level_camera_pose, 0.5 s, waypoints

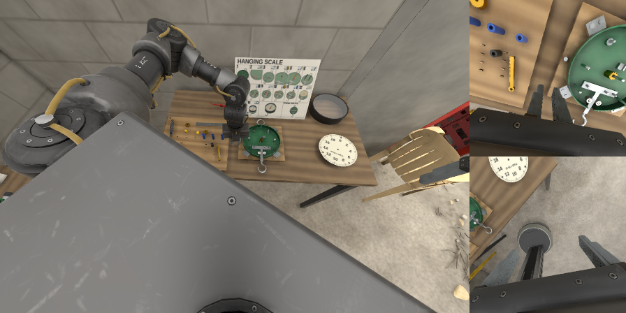R 458 316 74, 0 100 0, 83 0 -56, 110. L 5 643 403, 1 100 1, 100 -1 4, 17. Base. Head 34 63. Camera 724, 0 89 45, 100 0 0
R614579269500600500583500444110 L501661351501600501600499504017 B500500500 E500500

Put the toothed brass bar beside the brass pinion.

L480671343500600500599500510017
